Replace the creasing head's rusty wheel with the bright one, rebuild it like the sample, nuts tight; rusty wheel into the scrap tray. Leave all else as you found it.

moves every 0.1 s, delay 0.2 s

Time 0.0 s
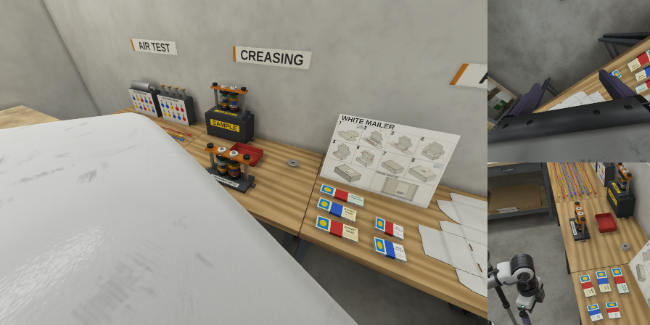C539 R617584258500600500440500580110e574550182 E552539

hold
B500502502
B499506508
B497513516
B496520525
B495527532
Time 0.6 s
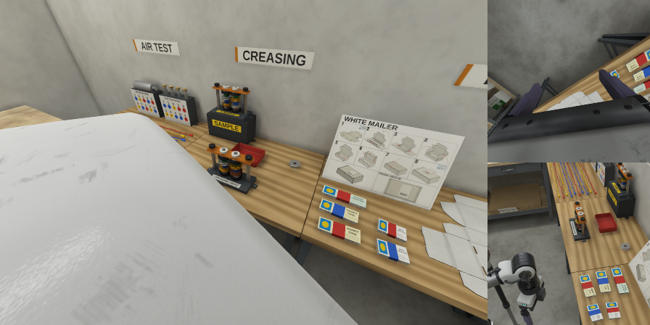C539 R616584258500600500440500580110e573550182 E552539

B494532538
B492537544
B491540548
B491542551
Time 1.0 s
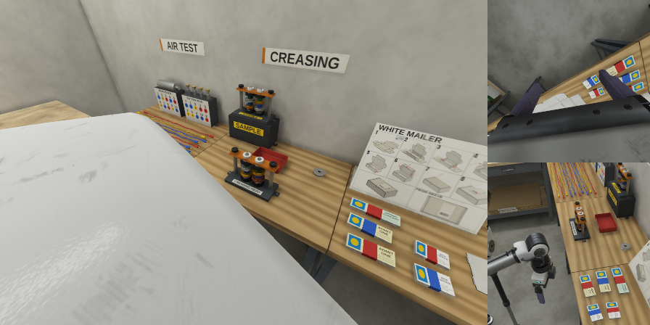C539 R616584258500600500440500580110e573550182 E552539

B491543553
B491543553
B491542551
B491539548
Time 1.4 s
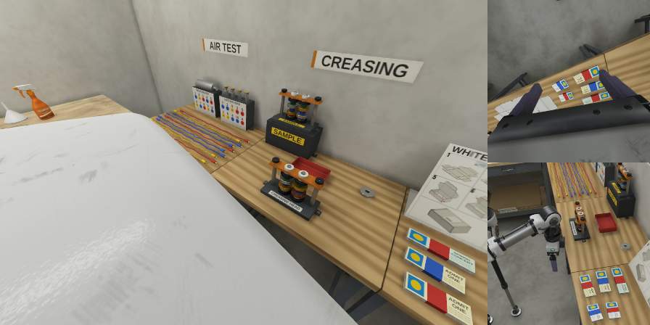C539 R616584258500600500440500580110e574550182 E552539

B492536545
B493532540
B495527533
B496521525
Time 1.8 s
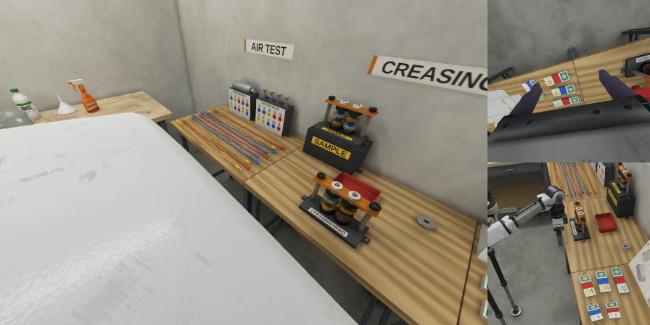C539 R617584258500600500440500580110e574550182 E552539

B498514518
B499507509
hold
hold
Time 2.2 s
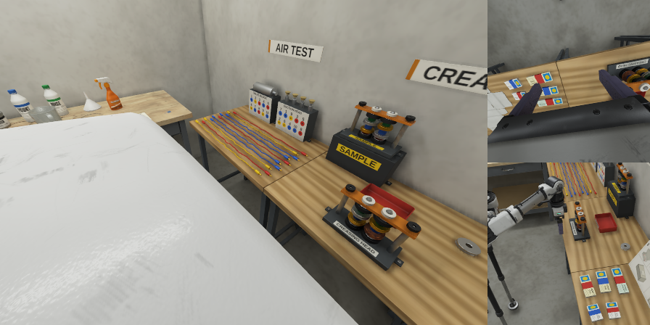C539 R617584258500600500440500580110e574550182 E552539

hold
hold
hold
E490501
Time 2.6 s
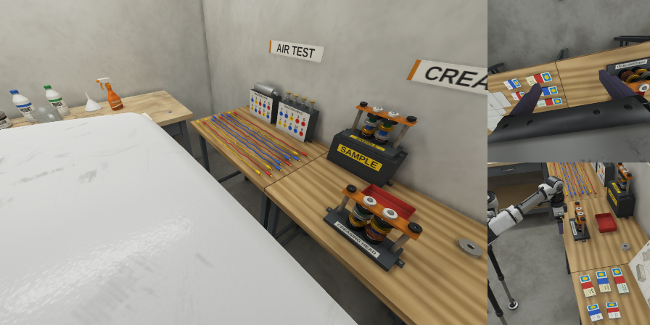C539 R617584258500600500440500580110e574550182 E552539

E466505
E432510
E399515
E378517
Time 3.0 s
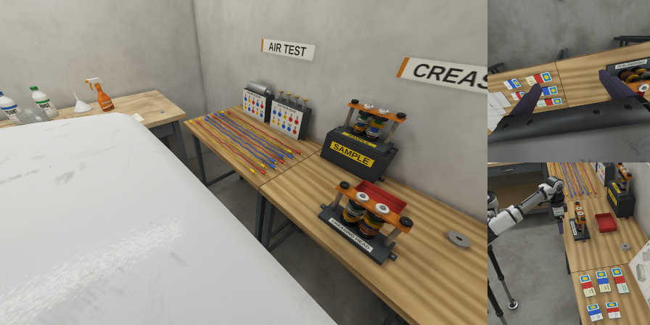C540 R613584270500600500432500573110e578550190 E546540

E373518
E386516
E415512
hold
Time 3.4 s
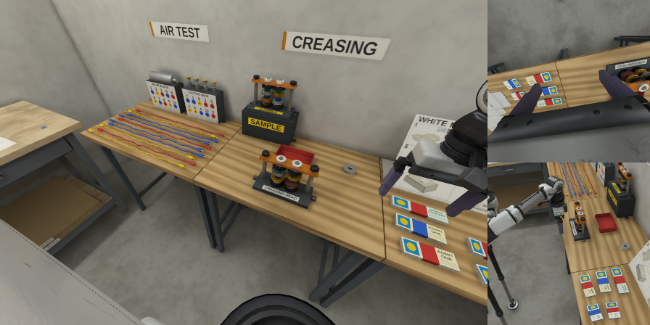C544 R580583320500600500405500532110e588548233 E518544

hold
hold
hold
hold
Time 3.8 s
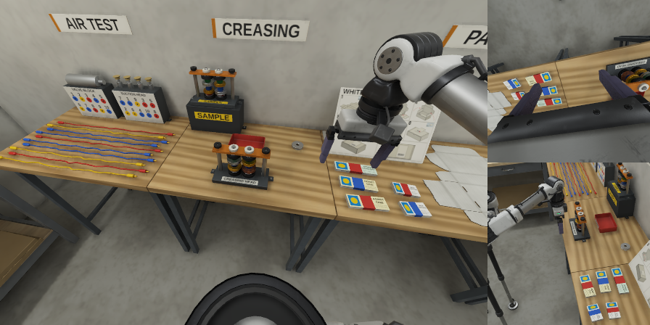C545 R564582333500600500401500515110e587548249 E508545

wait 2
R494503507500496500460
R486506516500491500460
R475511528500485500460
R468514535500481500500e496503543
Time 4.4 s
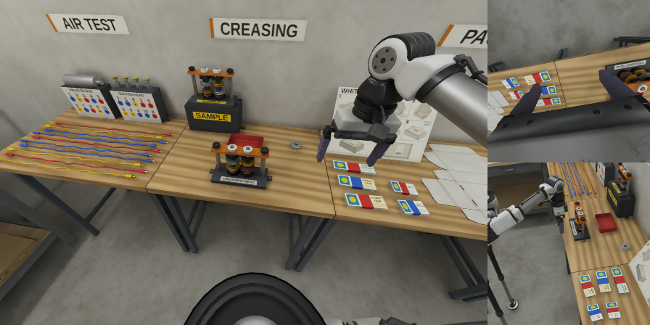C545 R561583336500600500400500509110e587548252 E508545

R464516539500479500500
R464516540500478500460
R464516541501478500460
R464516541501478500500e485508549
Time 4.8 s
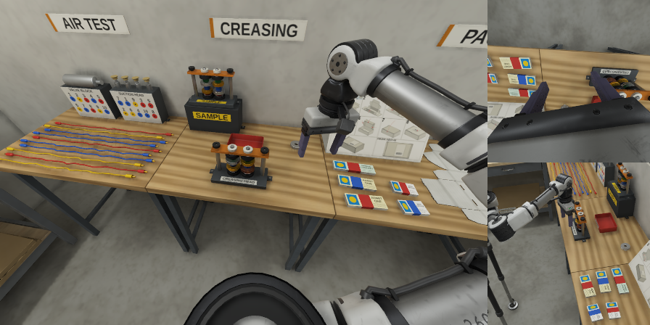C545 R548589351500600499402500481067e585551271 E508545

R463516541501478500500e481506548
R463516541500478500500
R464516540500478500500
R466515538501479500500
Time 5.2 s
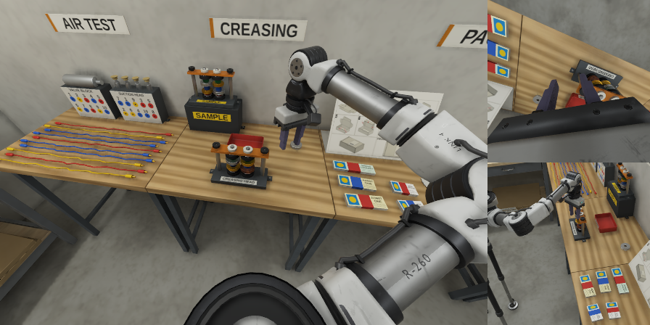C545 R533596368500600499413500451042e577554292 E508545

R473511530501484500500
R482508521501489500500e485504520
R491504511501494500500e492500509
hold
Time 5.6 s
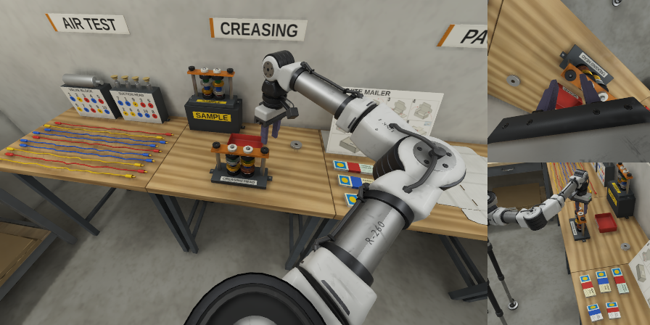C545 R522601381500600499427500432042e569558305 E508545

hold
hold
hold
hold
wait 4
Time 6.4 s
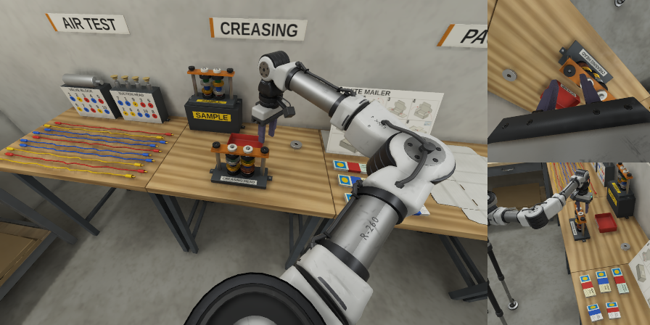C545 R521601382500600500428500431042e568558306 E508545

hold
R500508500
R500516500
R499525500
R499528499
R499526499e503511500
R499520500e502507500
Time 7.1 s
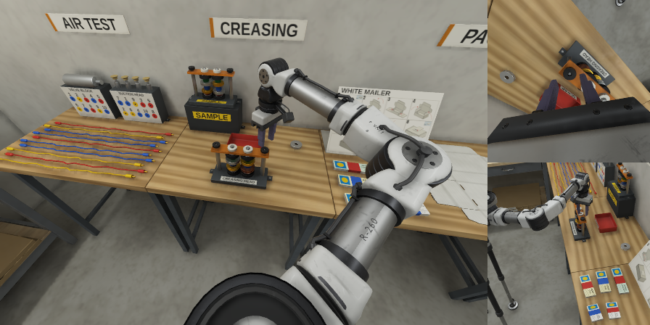C545 R521608382500600500428500431042e569562306 E508545

R499511500
hold
hold
R500499500499500501460
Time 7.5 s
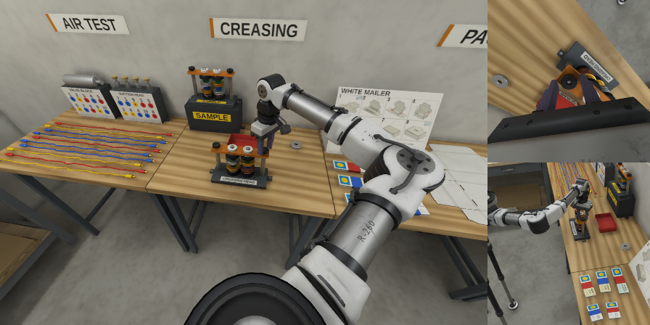C545 R521616382500600500428500431042e570565306 E508545

R500500500499500501460
R500500500500500500460
hold
R500500500500500500471
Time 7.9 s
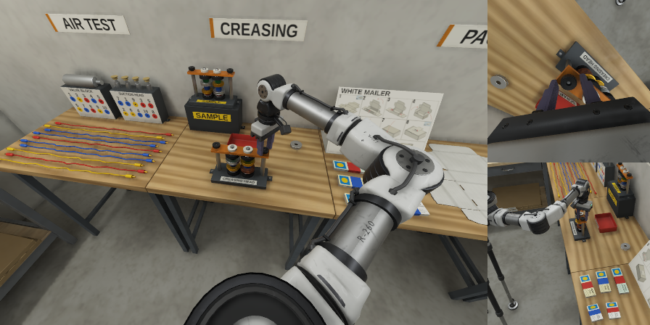C545 R521616382499600499428499431036e570565306 E508545

hold
R500500500500497500500
R500500500500483500500
R500500500500466500500e500504501
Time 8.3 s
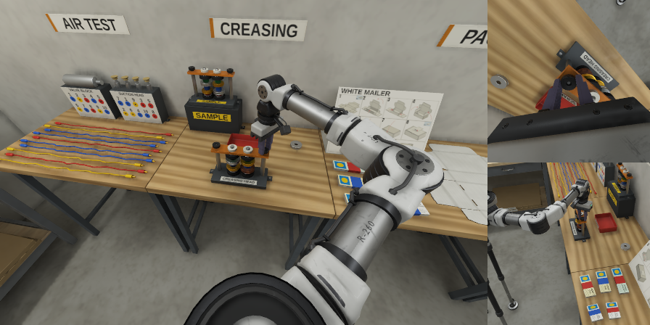C545 R521616382500600500429500430027e570565306 E508545

R500500500500457500500
R500500500500458500510e501503499
R500500500500473500504
R499500500500489500500
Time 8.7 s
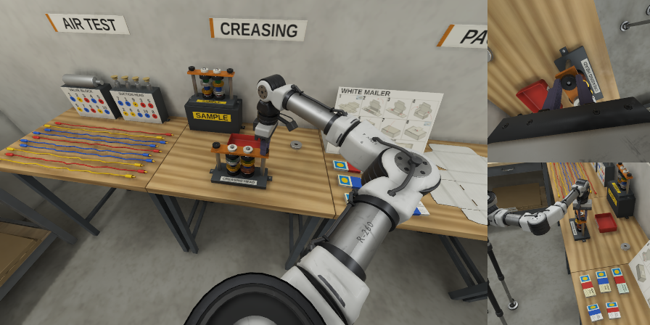C545 R521616382500600500473500404027e570567307 E508545

R494500504
R491500507
R504500504
R519500499501500500500
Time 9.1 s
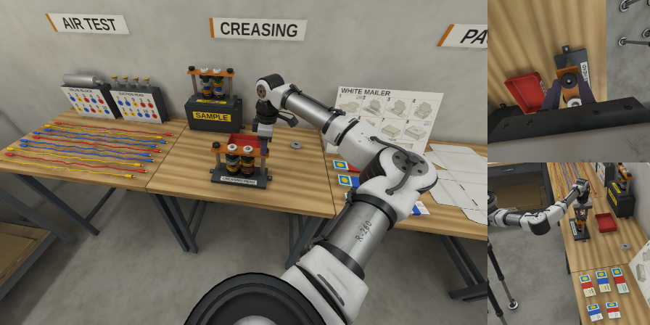C545 R519615383500600499482499402032e569567309 E508545

R521500494
R508500492
R488500495e498497502
R476499501e490496511
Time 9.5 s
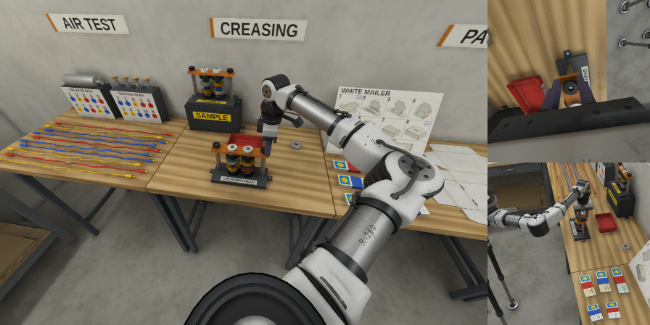C545 R524615381500600500483500402031e572568305 E508545

R478499506e488496513
R493500508
R513500505
R524500498
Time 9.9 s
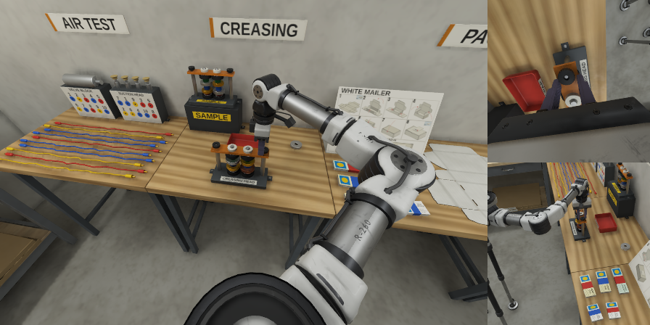C545 R518615383500600500482500402031e569566309 E508545

R522500494
R508500492
R487500495
R475500501e490497511
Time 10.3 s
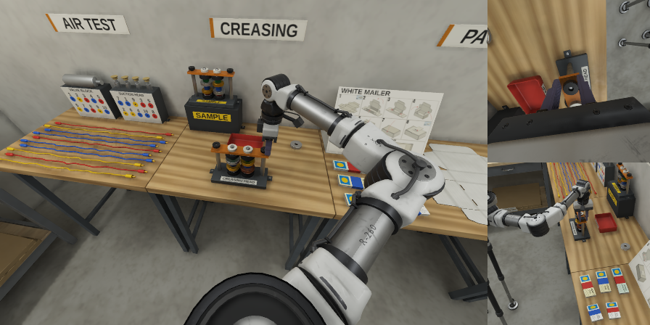C545 R524615381500600500482500402031e572567305 E508545

R478500506e488496513
R493500508
R513500505
R524500499
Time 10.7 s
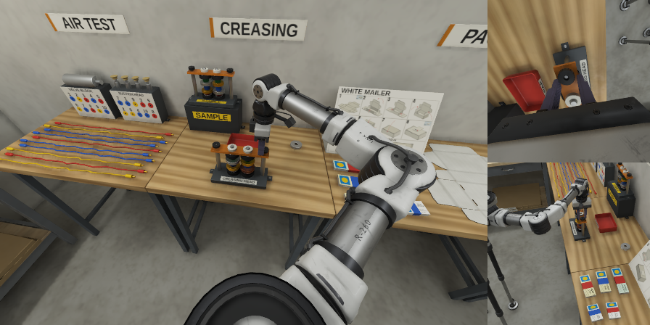C545 R518615383500600500482500402031e569566309 E508545

R522500494
R508500492
R488501495
R475500501e490497511
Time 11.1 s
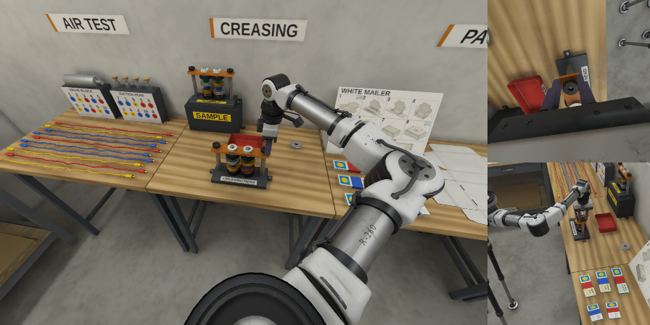C545 R524615381500600500482500402031e572567305 E508545

R477500506e488496513
R492500508
R513500505
R524500499
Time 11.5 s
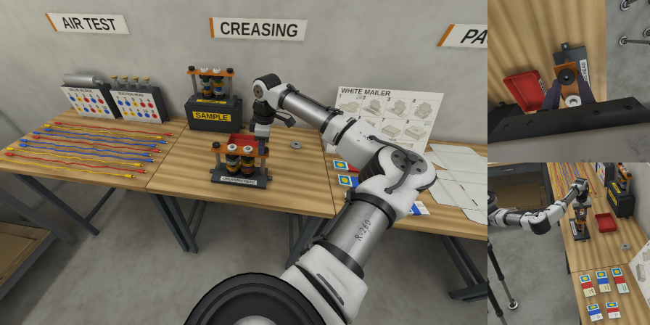C545 R518615383500600500482500402031e569566309 E508545

R522500494
R507500492
R487501495
R476500501e490497511
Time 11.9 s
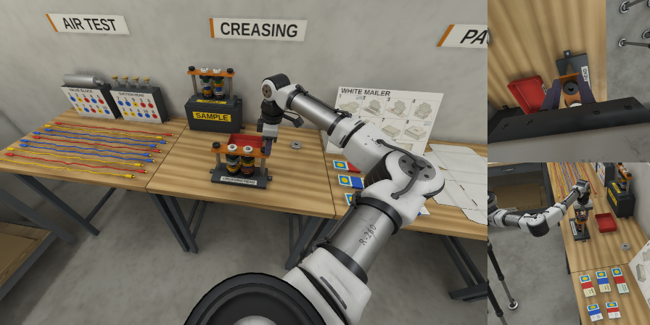C545 R524615381500600500482500402031e572567305 E508545

R478500506e488496513
R493500508
R513500505
R524500498
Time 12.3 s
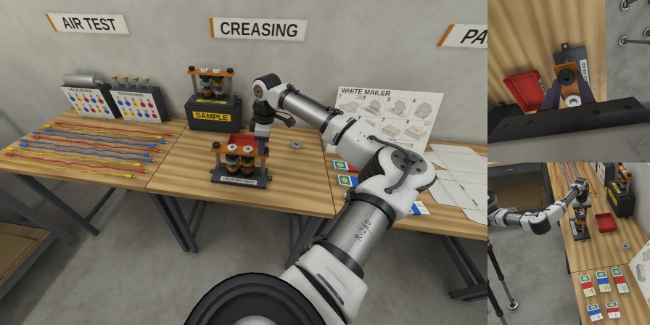C545 R518615383500600500482500402032e569566309 E508545

R521500494
R507500492
R487500495
R477500501e491497510
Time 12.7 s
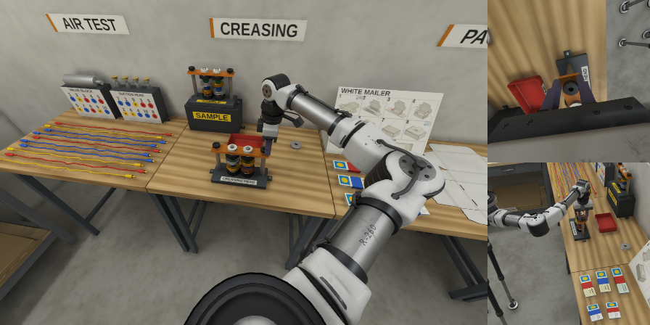C545 R524615381500600500482500402031e572567305 E508545

R484500502e492498509
R501500501e499499501
R509500501e502501498
Re501500499
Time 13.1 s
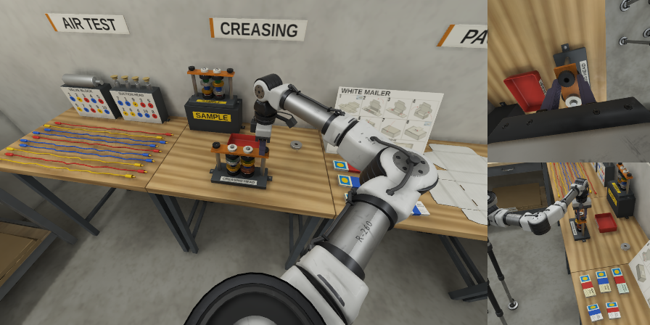C545 R519615382500600500483500402032e570567307 E508545

hold
hold
hold
hold
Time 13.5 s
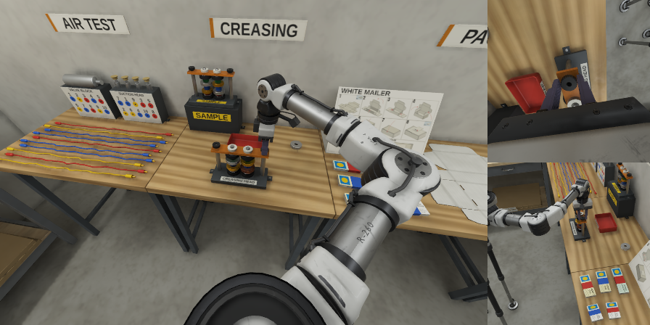C545 R521615382500600500482500402031e570567307 E508545

R494500503
R491500506
R503500504
R519500499
R520500494e511499487
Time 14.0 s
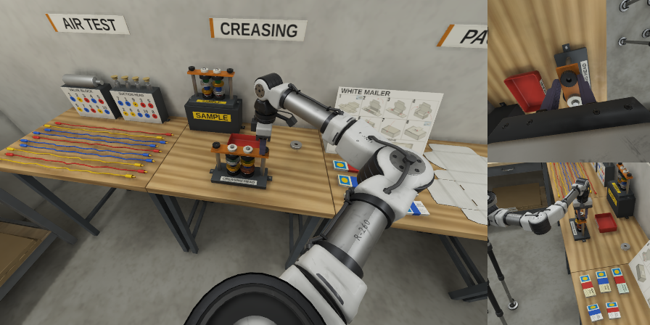C545 R519615383500600499483499401033e569567308 E508545

R508500492e508498490
R488500495e498497502
R476500501e491498510
R478500506
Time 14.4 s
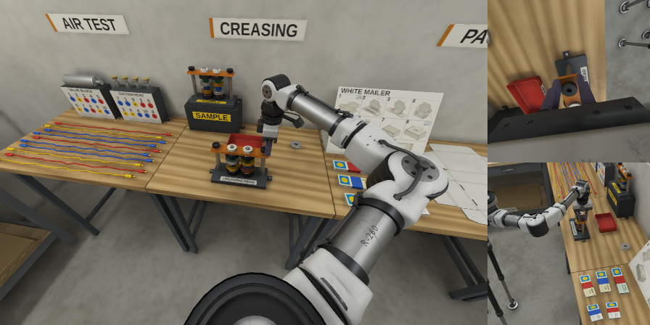C545 R523615381500600500482500402033e571567305 E508545

R493500508
R513500505
R524500499
R522500494
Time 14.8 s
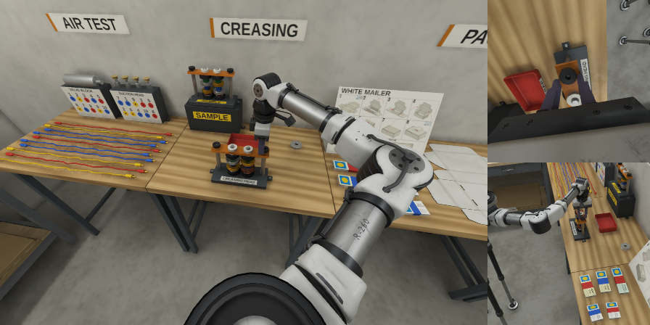C545 R519615383500600500483500402033e569567308 E508545

R508500492
R487500495e498497502
R475500501e490496511
R478500506e488496513
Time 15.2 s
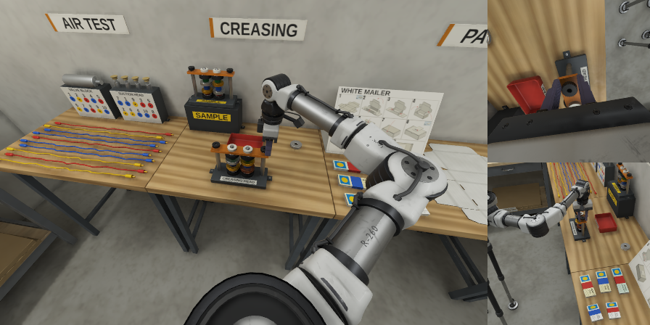C545 R523615381500600500482500402033e571567305 E508545

R493500508
R513500505
R524500498
R522500494
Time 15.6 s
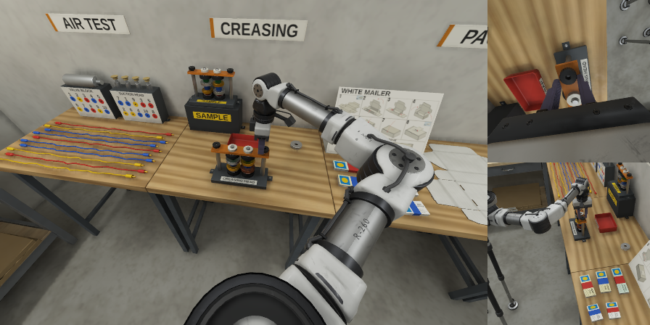C545 R519615383500600500483500402032e569566308 E508545

R508500492
R487500495
R475500501
R478500506e488496513
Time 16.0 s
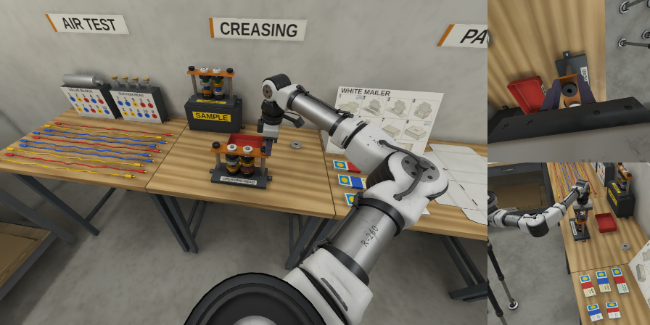C545 R523615380500600500482500402033e571567305 E508545

R492500508
R513499505
R524500499
R521500494
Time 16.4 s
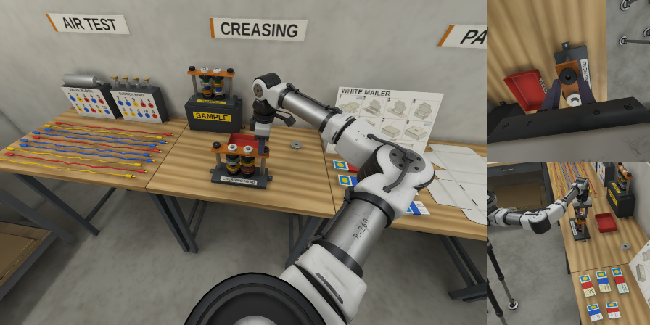C545 R519615383500600500483500402032e569566308 E508545

R506500492
R487500495
R476500501e491497510
R479500506
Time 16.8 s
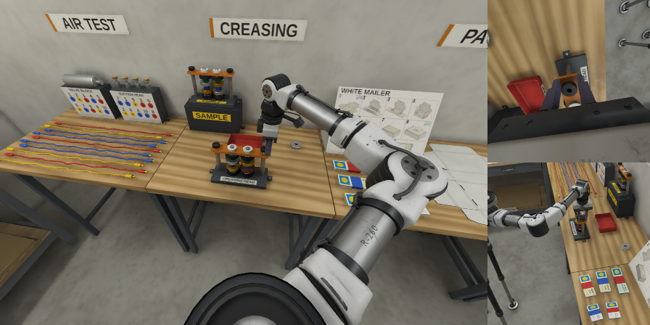C545 R523615381500600500482500402033e571567305 E508545

R494500508
R514500505
R524500499
R520500494
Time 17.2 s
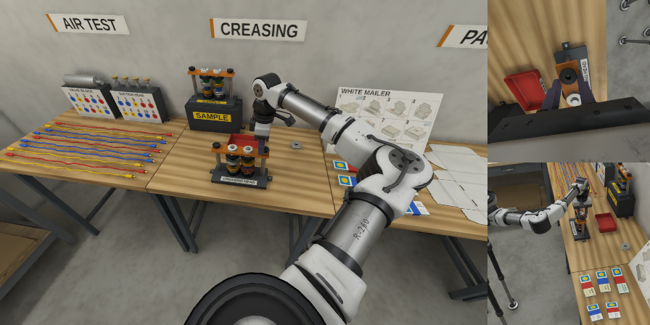C545 R519615383500600500483500402032e569567308 E508545

R506500492
R487500495e498498502
R477500500e490496511
R485500502e493496507
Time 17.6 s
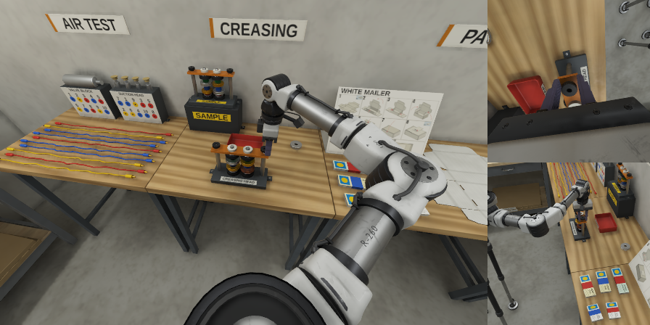C545 R523615381500600501482501402033e571567305 E508545

R503500502499500500468
R510500501
hold
R500500500
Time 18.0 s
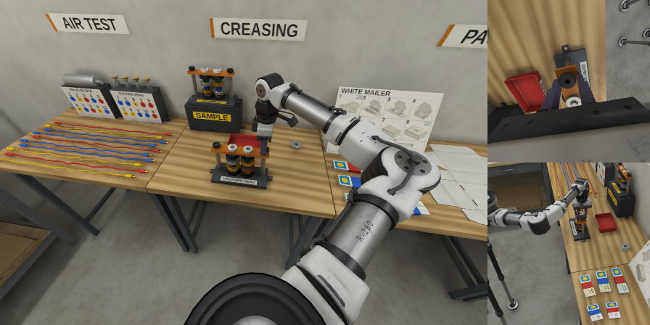C545 R521615382500600500482500402031e570566307 E508545

hold
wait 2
R500499500
R500497500500497500500
R500497500500481500500
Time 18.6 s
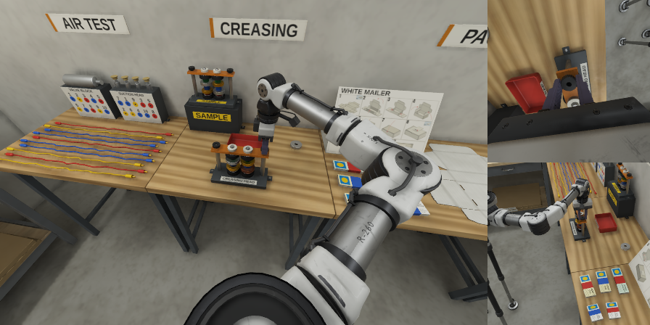C545 R521615382500600500482500402027e570566307 E508545

R500499500500463500500e500504501
R500501500500452500500
R500500500500453500500e500504501
R500500500500470500500
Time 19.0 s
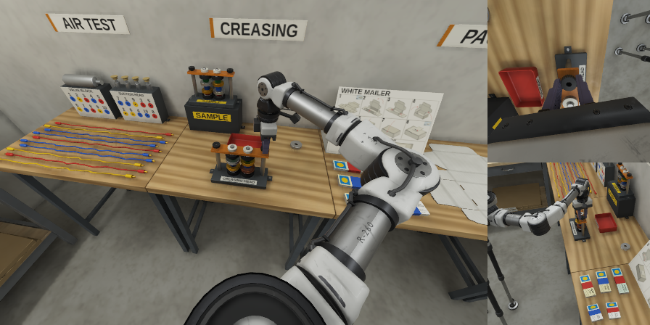C545 R521614382500600500516500401027e570568307 E508545

R500500500500488500500
R500500500
hold
R500498500
